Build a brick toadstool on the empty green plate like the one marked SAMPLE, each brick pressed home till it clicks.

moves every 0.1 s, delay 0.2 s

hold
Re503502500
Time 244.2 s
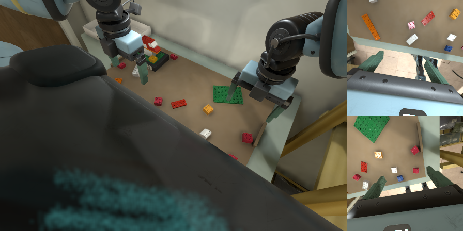C558 R553598316500600499579499438110e571500255 L466587341500600499579500439110e391522326 E538558

Re511506499
Re513508499
hold
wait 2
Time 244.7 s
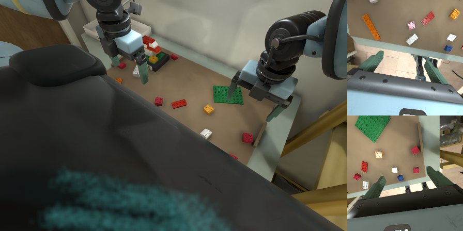C558 R553597316501600500579499438110e575502254 L466587342500600500579499439110e392522326 E538558

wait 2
B500501501
B500504502
B501507503
B501511505
B501515506
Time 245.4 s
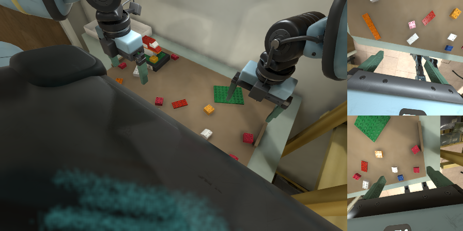C558 R553597316501600500579499438110e575503255 L466587342500600500579500439110e391523327 E538558

B500518508
B500521509
B500524510
B501526511
B501528513
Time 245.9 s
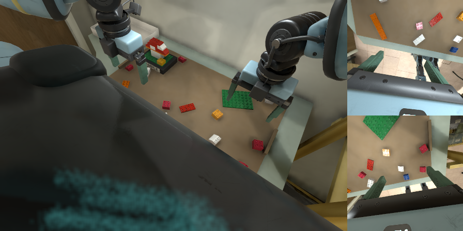C558 R553597316500600499579499438110e575503255 L466587342500600500579500439110e391522326 E538558

B501531514
B501533514
B501535515
B502536516
B502537517
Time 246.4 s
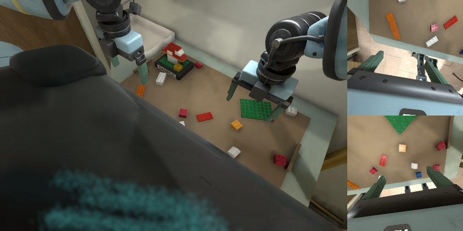C558 R553598316500600499579499438110e575502254 L466587341500600499579500439110e391522326 E538558

B501539517
B501540517
B501540517
B501539518
B501539518
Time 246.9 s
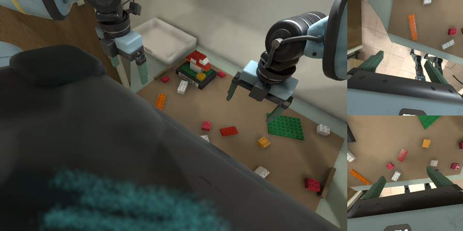C558 R553598316500600499579499438110e575503254 L465587341500600499579500439110e391523326 E538558

B501539517
B502538516
B502537516
B501536516
B501534515
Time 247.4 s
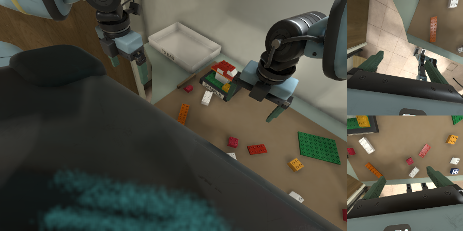C558 R553598316500600499579499438110e575503254 L466587341500600499579500439110e391523326 E538558

B501532514
B501529513
B501527512
B501525511
B501522510
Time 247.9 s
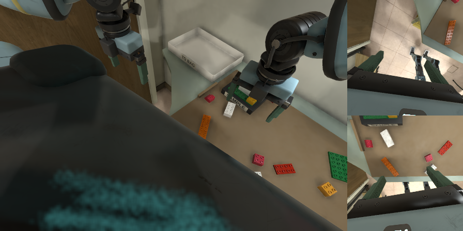C558 R553598316500600499579499438110e575502254 L466587341500600499579499439110e391523326 E538558

B501519509
B500516507
B500513505
B500509504
B501506503
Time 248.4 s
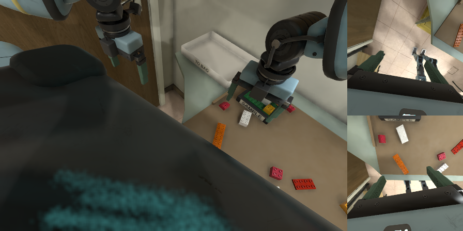C558 R553598316500600499579499438110e575502254 L466587341500600499579499439110e391523326 E538558

hold
hold
hold
hold
hold
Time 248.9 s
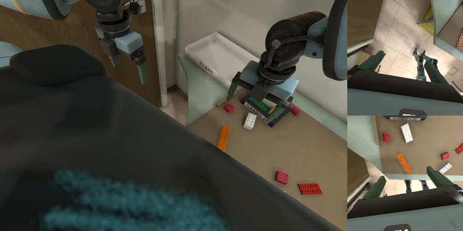C558 R553598316500600499579499438110e575502254 L466587341500600499579500439110e391523326 E538558

hold
hold
hold
hold
R500506500e511512501 L500505500e501501500
R499515499499500501500e524528503 L500514500499500501500e502508502
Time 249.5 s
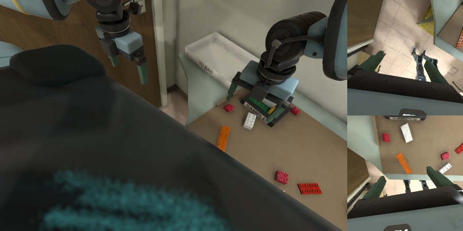C558 R553598316500600499579499438110e575502254 L466587341500600499579500439110e391522326 E538558

R500525498e530541505 L500522500e501522504
R501525501e529544504 L500525500e500527503
R500525500500500500500e525544504 L499526500500500500500e499528502
R499523499e520541504 L499524500e498532502
R500520500e517538503 L500520500e498534502
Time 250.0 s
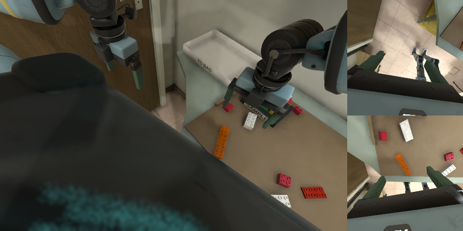C558 R550599311499600498579499438110e583510252 L462588337499600498579500439110e388522323 E538558

R500519501e515537502 L500520500e498533501
R500520500e514538502 L500521501e498532501
R500521500e514540502 L500521501e498532501
R501520500501500499500e513541502 L500520500501500499500e498531500
R501515501e512539501 L500516500e498527499
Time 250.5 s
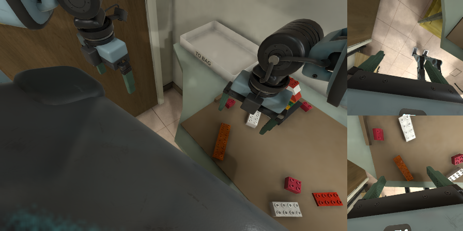C558 R545596306499600498579499438110e588517248 L458586331499600498579500439110e383524318 E538558

R500508501e509532500 L500509500e498517499
R500502500e506520500 Le500505500
Re503508500
hold
hold
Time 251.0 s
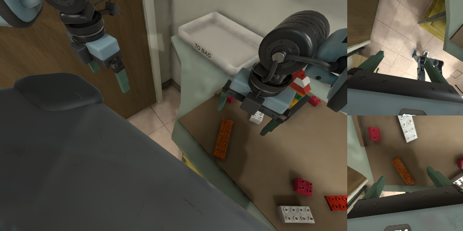C558 R543592303500600499579499438110e591524246 L456582329500600499579499439110e380525315 E538558

hold
L500500500 E495500
E476500
E446500
E411501
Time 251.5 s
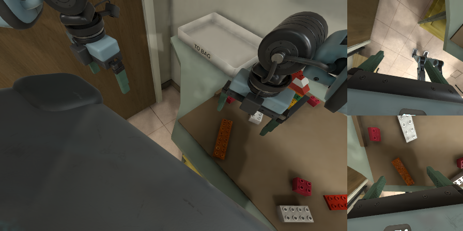C558 R543593304500600499579499439110e591525247 L455582329500600499580499439110e379525314 E537558

E382501
E364501
R500500500 E360501
E371501
E394501
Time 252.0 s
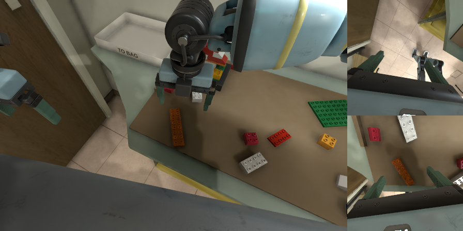C558 R500593316501600499599499488110e571525292 L412582293501600499599499488110e354525242 E507558

E429501
hold
hold
hold
hold
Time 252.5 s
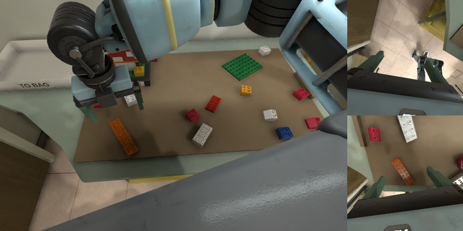C558 R462593308501600500594499533110e537525318 L394582248501600499594499533110e364525178 E481558

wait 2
R500500501500500500460
R500501507500499500460
R499502515500498500460
R498503525500497500461
R498503532500495501500
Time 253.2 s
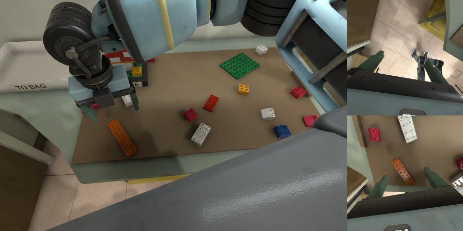C558 R462593309501600500594499534089e536525318 L394582248501600500594499534110e365525176 E480558

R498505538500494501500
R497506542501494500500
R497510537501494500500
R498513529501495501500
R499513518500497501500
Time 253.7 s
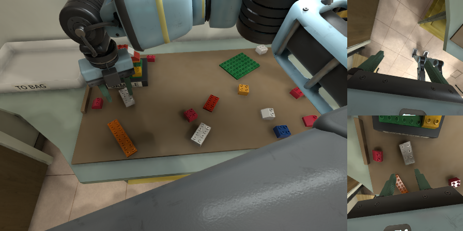C558 R461595327500600500591500542050e536530319 L394582248501600499594499534110e364525176 E480558

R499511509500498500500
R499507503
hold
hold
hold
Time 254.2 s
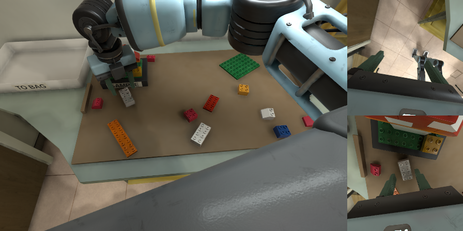C558 R460601336500600500588500548050e534534318 L394582248501600499594499534110e365525176 E480558

hold
R504498493
R509497486
R513495478500501500500
R516496474500502500500e519490505
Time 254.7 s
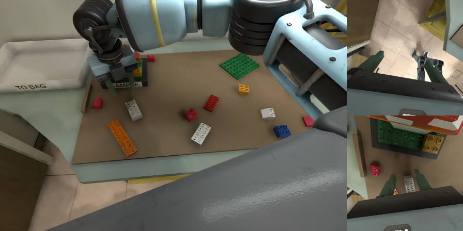C558 R461601334500600500588500548050e535534319 L394582248501600499594499534110e365525176 E480558

R513501479500502500500e513492503 Le500500499
R508506487
R503504494
hold
R499500500
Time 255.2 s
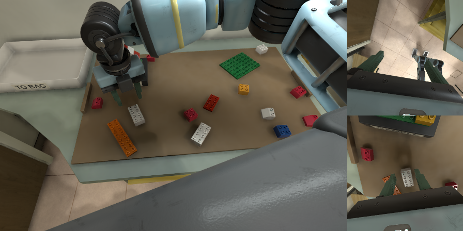C558 R467600324500600501589500546050e542530321 L394582248501600500594499534110e365525176 E480558

hold
R500500499
R503501494
R507504489
R508512486
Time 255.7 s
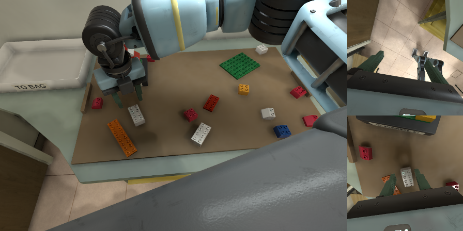C558 R467601323500600500589500546050e542531321 L394582247501600499594499534110e365525176 E480558

R507520487500501500500
R504520492
R502516497
R501508500
hold
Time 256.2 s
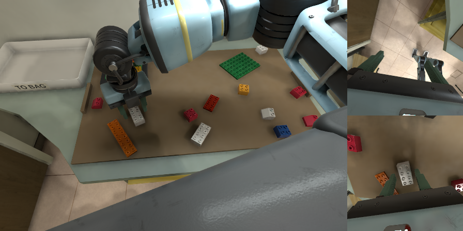C558 R470607317500600500589500545050e545533321 L394582247501600499594499534110e365525176 E480558

hold
R500500500500500500460
R500500500500500500460
R500500500500500500460
R500500500500500500464
hold
